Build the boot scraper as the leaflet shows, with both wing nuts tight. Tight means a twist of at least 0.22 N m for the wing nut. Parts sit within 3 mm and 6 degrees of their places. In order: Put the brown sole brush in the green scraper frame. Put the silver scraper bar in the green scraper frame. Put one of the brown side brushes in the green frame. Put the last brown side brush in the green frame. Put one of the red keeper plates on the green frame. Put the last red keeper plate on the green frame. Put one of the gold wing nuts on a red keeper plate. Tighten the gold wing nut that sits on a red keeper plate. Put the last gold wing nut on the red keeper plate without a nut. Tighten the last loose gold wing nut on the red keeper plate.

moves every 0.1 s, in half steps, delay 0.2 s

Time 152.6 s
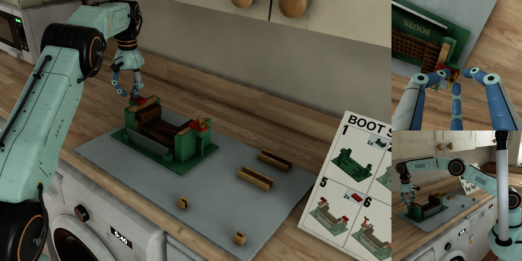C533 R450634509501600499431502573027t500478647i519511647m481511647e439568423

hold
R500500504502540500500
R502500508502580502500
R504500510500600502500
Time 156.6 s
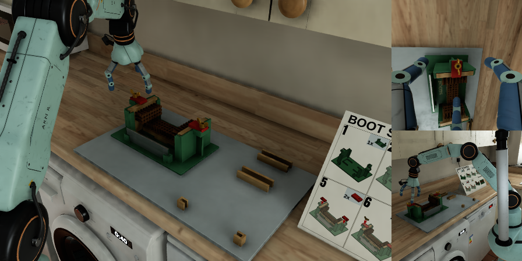C533 R452621503506594532592482536137t500423647i566538648m434538647e438540398

R492470446544500492500
R494476454538500494500
R494482466528500496500
R498492482514500498500
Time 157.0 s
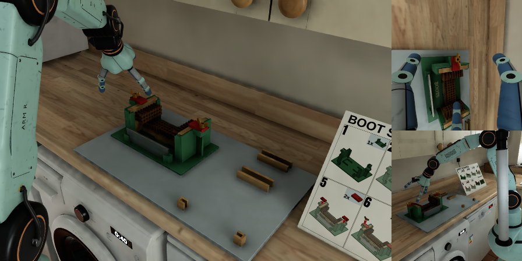C533 R450614493510581558591468528142t500418647i571541646m429541646e436529379

R498498496
R500502502500500500500
hold
hold
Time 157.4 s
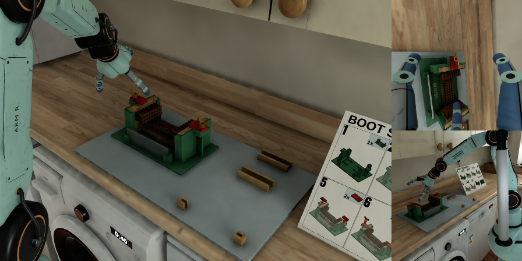C533 R450613490511575566590464525142t500418647i571541646m429541646e435526371

hold
hold
hold
hold
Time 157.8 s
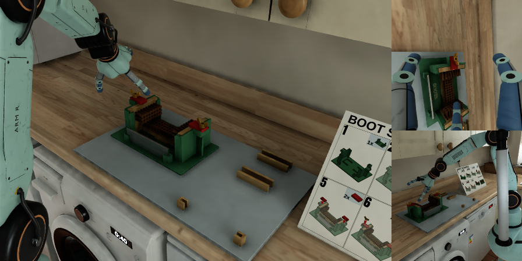C533 R450613490511575566590464525142t500418647i571541646m429541646e435526371

hold
hold
hold
hold
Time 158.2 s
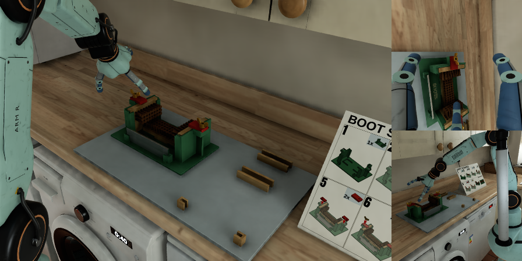C533 R450613490511575566590464525142t500418647i571541646m429541646e435526371

done
